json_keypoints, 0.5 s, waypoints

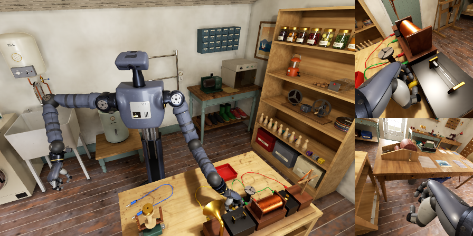R 441 -400 1002, 10 35 -93, 97 -26 0, 14, tips 17 26 106, 18 67 108, 6 44 74, -10 40 66, -21 39 60. L 556 507 889, 37 1 -93, 25 -96 9, 11, tips 17 -29 106, 18 -66 108, 6 -43 73, -10 -40 65, -21 -39 58. Base. Camera 1118 235 1798, -86 -1 -50, 1 100 -4
{"right": {"points": [429.4, -441.1, 1113.7, 424.4, -395.2, 1001.6, 457.3, -404.0, 1001.7], "thumb": [17.2, 26.4, 106.2], "index": [17.6, 67.2, 107.8], "middle": [6.2, 43.5, 74.3], "ring": [-9.8, 40.5, 66.0], "little": [-21.5, 39.1, 59.7]}, "left": {"points": [511.6, 505.7, 1000.2, 559.6, 492.4, 890.0, 551.8, 522.0, 887.3], "thumb": [17.3, -28.8, 106.5], "index": [17.5, -65.7, 107.9], "middle": [5.9, -43.3, 72.8], "ring": [-10.2, -40.0, 64.5], "little": [-21.3, -38.9, 58.3]}, "base": [0.0, 0.0, 0.000]}

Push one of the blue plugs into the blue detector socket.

{"right": {"points": [428.7, -441.7, 1113.7, 423.7, -395.8, 1001.6, 456.8, -404.6, 1001.7], "index": [17.6, 67.7, 107.1], "middle": [6.2, 43.6, 74.4], "ring": [-9.8, 40.5, 66.5], "little": [-21.3, 39.1, 59.8]}, "left": {"points": [496.0, 497.8, 1022.8, 543.8, 483.6, 912.6, 536.6, 513.6, 909.9], "thumb": [17.4, -27.5, 106.5], "index": [17.7, -65.8, 108.1], "middle": [6.1, -43.4, 73.7], "ring": [-10.3, -40.1, 65.2], "little": [-21.4, -39.0, 59.8]}}
